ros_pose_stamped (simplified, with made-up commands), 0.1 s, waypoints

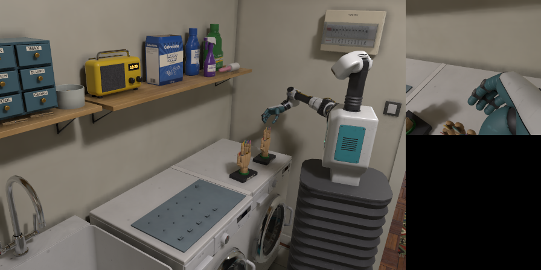R 391 -616 1116, 12 71 -69, 99 -13 4, 44, tips 15 17 124, 21 76 125, 4 77 125, -12 76 122, -28 78 109. Base. Camera 143 1418 1761, 30 -89 -35, -94 -33 3
pose: {position: {x: 0.3914, y: -0.6158, z: 1.1161}, orientation: {x: -0.688, y: -0.610, z: -0.306, w: 0.245}}
gripper: {position: 0.0441}
thumb: {thumb_x: 0.0152, thumb_y: 0.0172, thumb_z: 0.1244}
index: {index_x: 0.0214, index_y: 0.0759, index_z: 0.1253}
middle: {middle_x: 0.0038, middle_y: 0.0766, middle_z: 0.1252}
ring: {ring_x: -0.0121, ring_y: 0.0762, ring_z: 0.1221}
little: {little_x: -0.0280, little_y: 0.0781, little_z: 0.1095}
base: {forward: 0.0000, left: 0.0000, turn_left: 0.000}

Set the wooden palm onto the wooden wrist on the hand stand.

pose: {position: {x: 0.3884, y: -0.6257, z: 1.1605}, orientation: {x: -0.687, y: -0.610, z: -0.307, w: 0.246}}
gripper: {position: 0.0440}
thumb: {thumb_x: 0.0151, thumb_y: 0.0173, thumb_z: 0.1244}
middle: {middle_x: 0.0038, middle_y: 0.0766, middle_z: 0.1251}
ring: {ring_x: -0.0121, ring_y: 0.0759, ring_z: 0.1220}
little: {little_x: -0.0279, little_y: 0.0780, little_z: 0.1092}
base: {forward: -0.0002, left: -0.0004, turn_left: 0.000}
